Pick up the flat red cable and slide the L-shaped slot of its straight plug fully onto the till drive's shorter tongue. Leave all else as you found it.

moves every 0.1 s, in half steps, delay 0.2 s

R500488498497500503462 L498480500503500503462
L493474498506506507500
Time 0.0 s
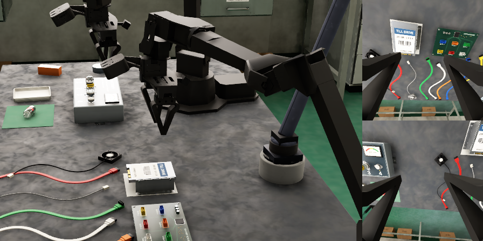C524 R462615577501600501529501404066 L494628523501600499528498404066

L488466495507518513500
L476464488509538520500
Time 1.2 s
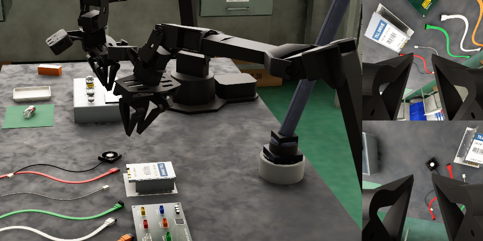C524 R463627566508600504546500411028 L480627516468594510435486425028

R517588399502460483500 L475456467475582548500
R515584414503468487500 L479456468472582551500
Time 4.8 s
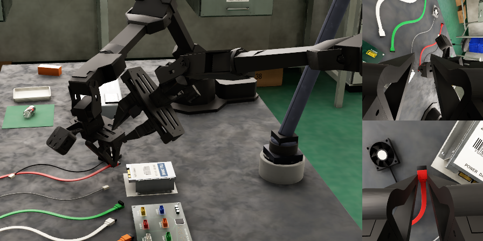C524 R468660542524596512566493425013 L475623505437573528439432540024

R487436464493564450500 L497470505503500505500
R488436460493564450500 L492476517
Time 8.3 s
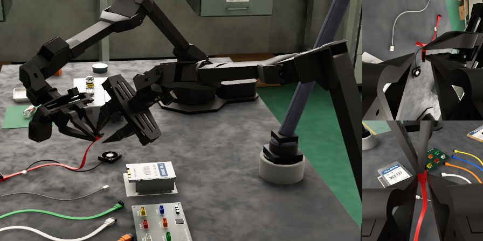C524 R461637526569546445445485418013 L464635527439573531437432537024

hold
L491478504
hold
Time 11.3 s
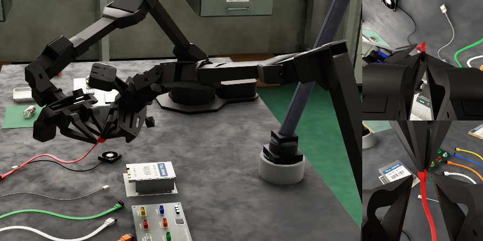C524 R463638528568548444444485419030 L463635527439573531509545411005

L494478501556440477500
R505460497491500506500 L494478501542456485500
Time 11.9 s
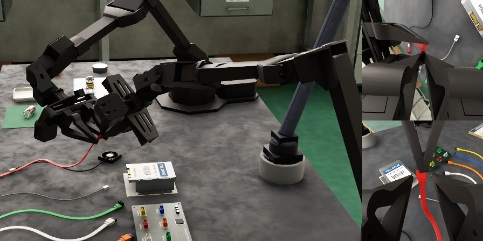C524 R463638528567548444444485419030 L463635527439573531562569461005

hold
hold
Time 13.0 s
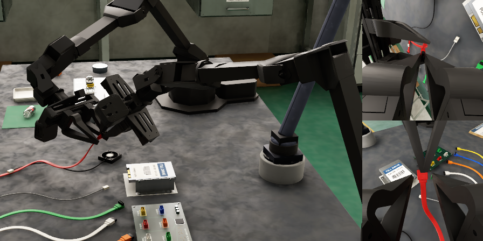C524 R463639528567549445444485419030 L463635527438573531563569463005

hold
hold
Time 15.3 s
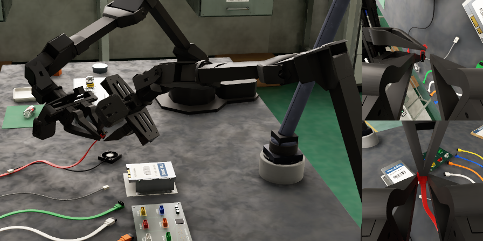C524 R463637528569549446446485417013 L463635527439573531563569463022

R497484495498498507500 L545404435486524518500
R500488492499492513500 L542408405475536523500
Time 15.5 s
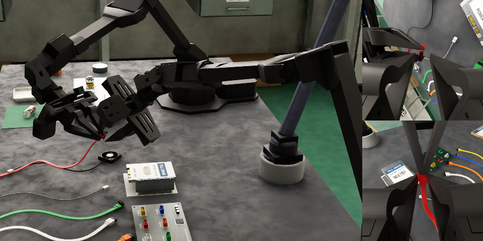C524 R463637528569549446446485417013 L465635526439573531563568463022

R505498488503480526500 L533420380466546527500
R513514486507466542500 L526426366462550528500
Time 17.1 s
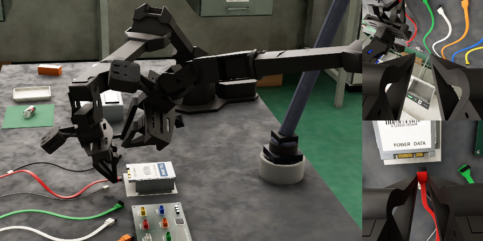C524 R470661525524597500516496401013 L478618488438572531511547412022

hold
hold
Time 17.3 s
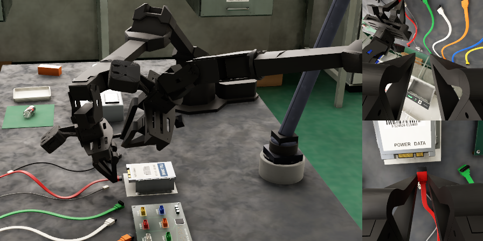C524 R470661525524597500516496401013 L478618488439572531511547412022

hold
hold
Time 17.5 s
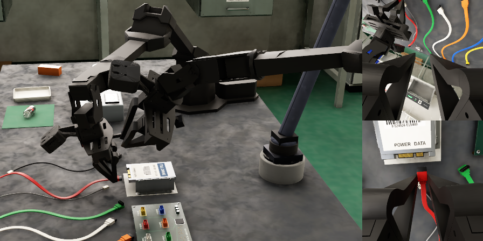C524 R470661525524597500516496401013 L478618488439572531511547412022

hold
hold
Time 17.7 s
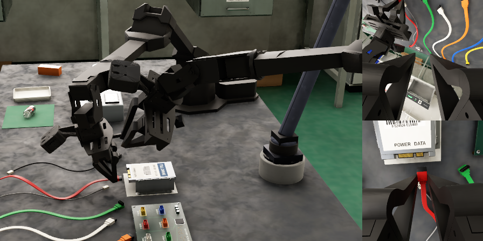C524 R470661525524597500516496401013 L478618488439572531511547412022

hold
hold
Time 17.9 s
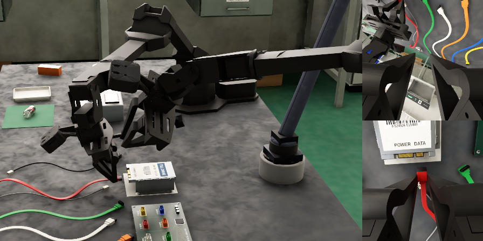C524 R470661525524597500516496401013 L478618488439572531511547412022

hold
hold
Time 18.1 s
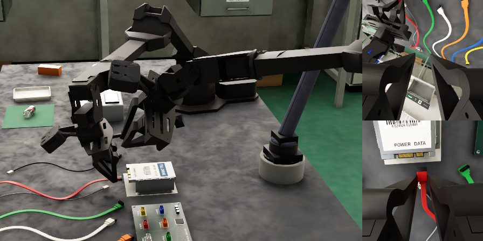C524 R470661525524597500516496401013 L478618488439572531511547412022

hold
hold
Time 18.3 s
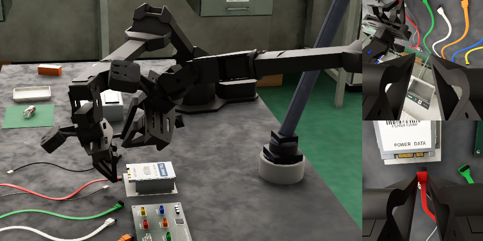C524 R470661525524597500516496401013 L478618488439572531511547412022

hold
hold
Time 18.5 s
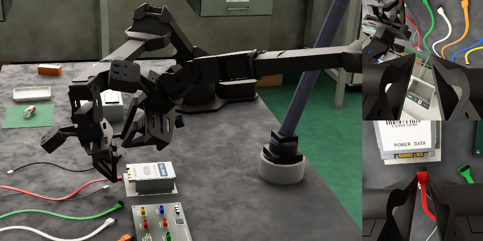C524 R470661525524597500516496401013 L478618488439572531511547412022

hold
hold
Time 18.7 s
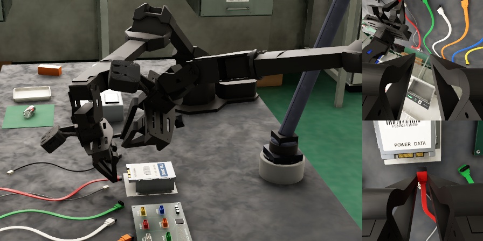C524 R470661525524597500516496401013 L478618488439572531511547412022

hold
hold
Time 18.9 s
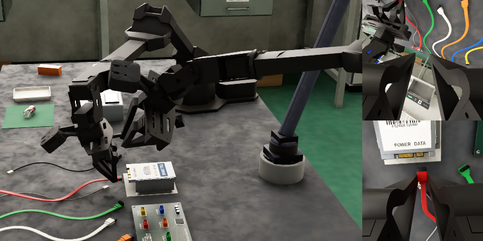C524 R470661525524597500516496401013 L478618488439572531511547412022

hold
hold
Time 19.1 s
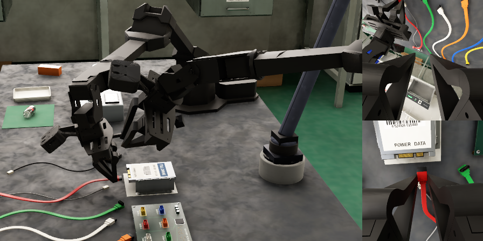C524 R470661525524597500516496401013 L478618488439572531511547412022

hold
hold
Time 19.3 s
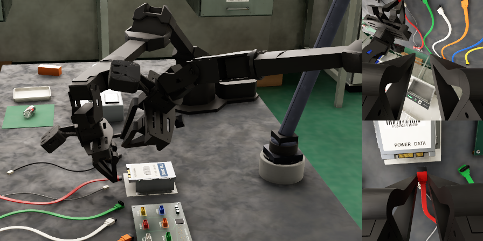C524 R470661525524597500516496401013 L478618488439572531511547412022

hold
hold
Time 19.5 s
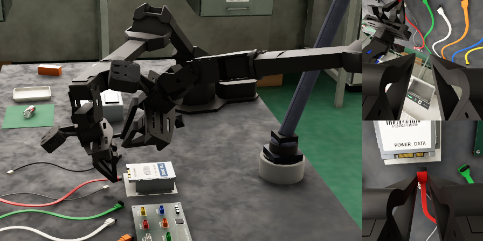C524 R470661525524597500516496401013 L478618488439572531511547412022

hold
R502460493492500502500
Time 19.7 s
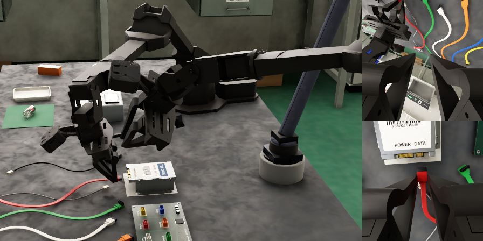C524 R470661525524597500516496401013 L478618488439572531511547412022

R509462494492502500500
R513462495
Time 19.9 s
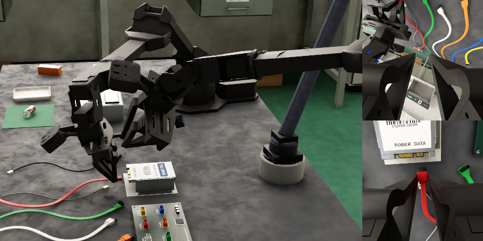C524 R470661525524597500516496401013 L478618488439572531511547412022

R515458492
R514454490
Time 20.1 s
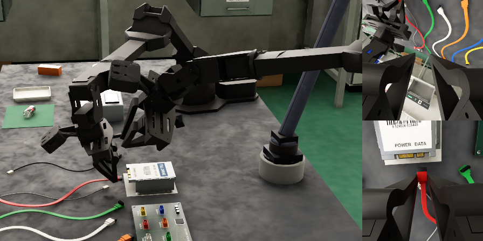C524 R470661526524597500516496401013 L478618488439572531511547412022

R514454488
hold
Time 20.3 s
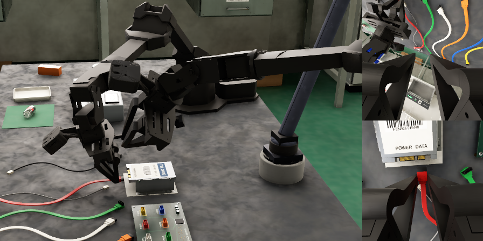C524 R471662526525597500515496401013 L478618488439572531511547412022

hold
hold
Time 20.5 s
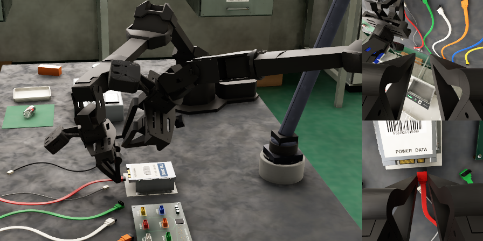C524 R472661526525597500515496401013 L478618488439572531511547412022

hold
hold
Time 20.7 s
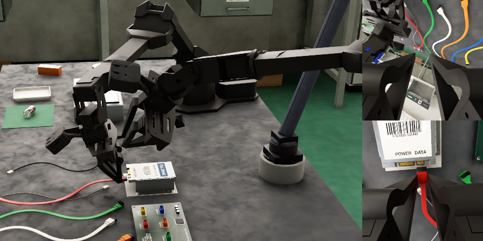C524 R473661526525597500516496401013 L478618488439572531511547412022

hold
hold
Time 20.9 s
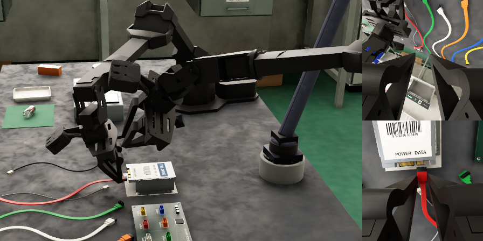C524 R473661526525597500516496401013 L478618488439572531511547412022

R502454491
hold
R502452493490502502500
R502450491
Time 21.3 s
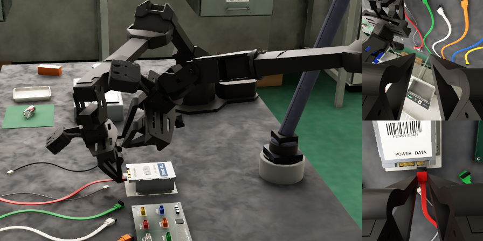C524 R473661526525597500515496401013 L478618488439572531511547412022

R502450491
hold
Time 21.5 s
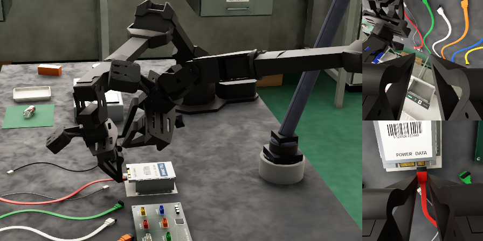C524 R473661526525597500515496401013 L478618488439572531511547412022

R504456491490500502500
hold
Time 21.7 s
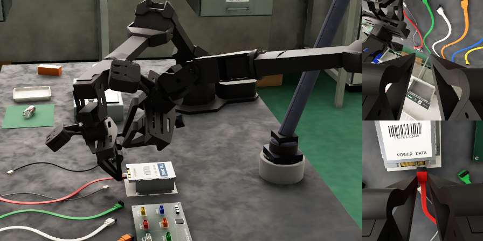C524 R473660526525597499514495401013 L478618488439572531511547412022

hold
hold
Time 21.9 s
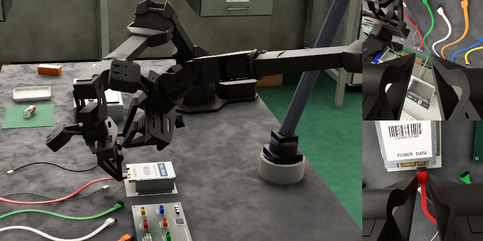C524 R473660526525597499514496401013 L478618488439572531511547412022

R503456489
R503458489
R503460489
R507460488
R525462485492496500500
R547462482491492498500
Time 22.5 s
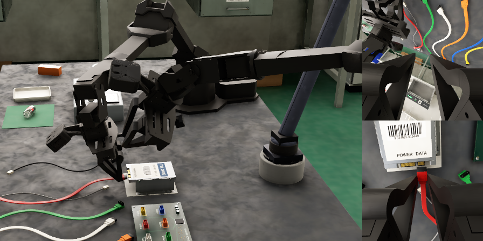C524 R473661526525597499514495401013 L478618488439572531511547412022

R573464479492488494500
R597464477494484491500
R613464475494482491500
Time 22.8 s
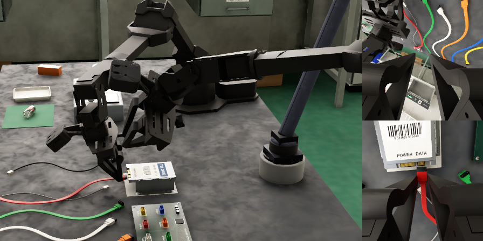C524 R473661526525597499514495401013 L478618488439572531511547412022

R628464476493480489500
R632464475
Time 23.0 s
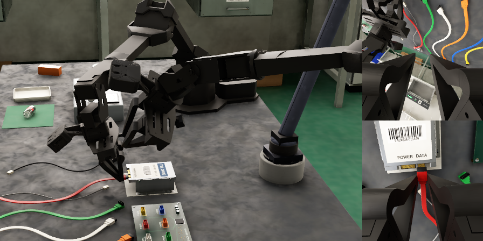C524 R474661526526597499514495401013 L478618488439572531511547412022

R632464475495478489500
hold
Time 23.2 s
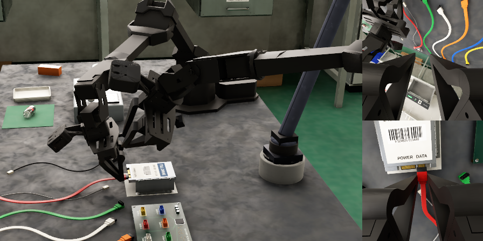C524 R474661526526597498514495401013 L478618488439572531511547412022

R624464477
R584464481495484495500
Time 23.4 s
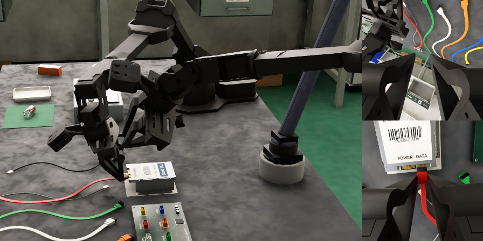C524 R474661526526597498513494401013 L478618488439572531511547412022

R535464485494492501500
R503468489495496505500
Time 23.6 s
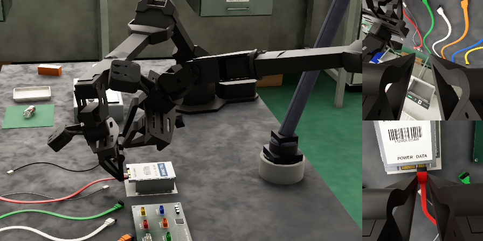C524 R474661526526597498513494401013 L478618488439572531511547412022

R479472491496498507500
R475474492496500507500
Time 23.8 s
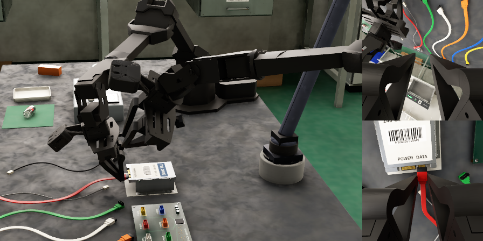C524 R474661526526596498513494401013 L478618488439572531511547412022

hold
R487472491493502504500
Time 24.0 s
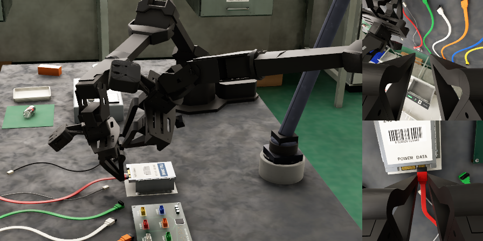C524 R474661526525597499514495401013 L478618488439572531511547412022

R499470490492500502500
R501470489
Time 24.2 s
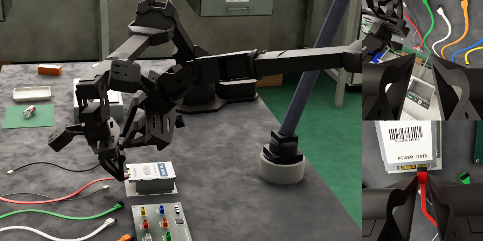C524 R474661526524597500515496401013 L478618488439572531511547412022

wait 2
R531462486491496498500
R560456483490490494500
R588456482492486492500
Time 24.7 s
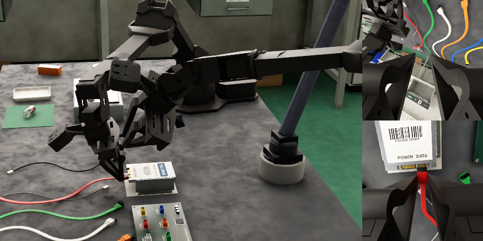C524 R474661526524597500515496401013 L478618488439572531511547412022

R614454479493482489500
R632454477493478487500
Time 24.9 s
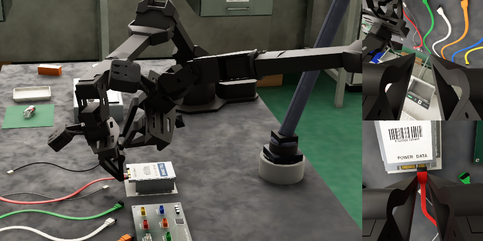C524 R474661526525597499514495401013 L478618488439572531511547412022

R648454475495474487500
R650454474495472487500
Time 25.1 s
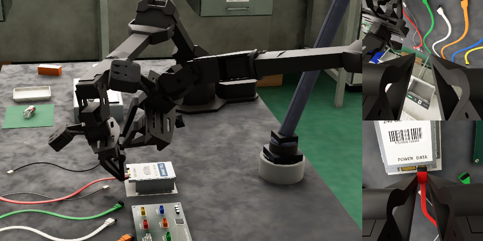C524 R474661526526597498513495401013 L478618488439572531511547412022

R654454473495470487500
hold
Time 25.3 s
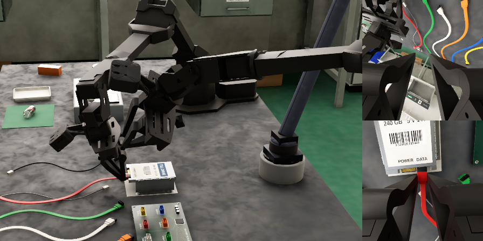C524 R475661526526596498513495401013 L478618488439572531511547412022

R646454475495472487500
R598454479492480494500
R547454484492488500500
R537454484492490502500
R535454483
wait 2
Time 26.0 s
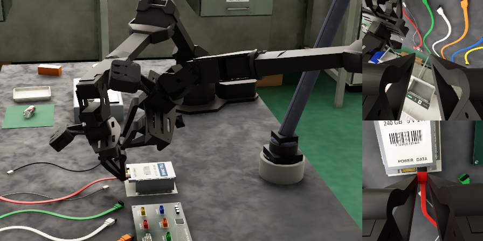C524 R475661527526597498513495401013 L478618488439572531511547412022

R551458481492484500500
R567458479491478498500
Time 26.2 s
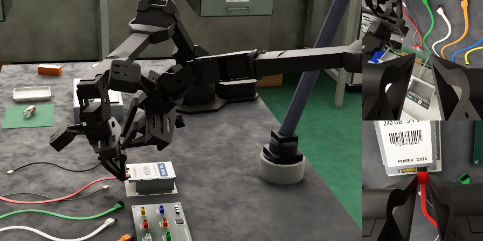C524 R475660527525597498513495401013 L478618488439572531511547412022

R591460477493474496500
R613460475494472493500
R627460474496470491500
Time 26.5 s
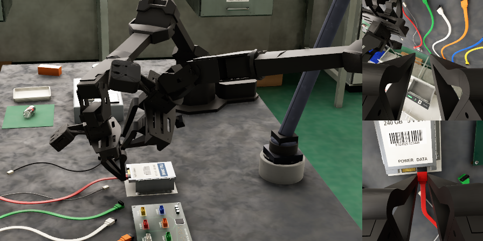C524 R475661526525597498514495401013 L478618488439572531511547412022

R638460475
R640460475
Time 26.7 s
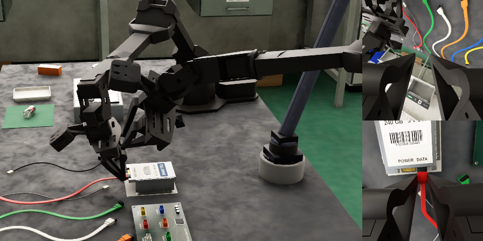C524 R475661526525597498514495401013 L478618488439572531511547412022

R630462475
R581462479495480495500
